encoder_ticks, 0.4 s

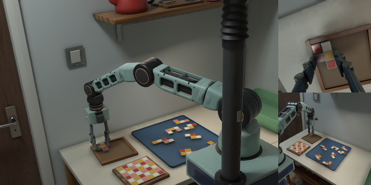R joints -22 74 -3 43 4 63 24, 668 246 43, 0 1 -100, -8 -100 -1, 48. Torso joints 413. Base. Camera -731 742 882, 82 -42 -38, -48 -87 -8
1797,2894,2010,2535,2096,2762,2316,48,413,0,0,2048

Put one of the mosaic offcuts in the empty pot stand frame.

1798,2908,2010,2522,2096,2761,2315,37,413,0,0,2048
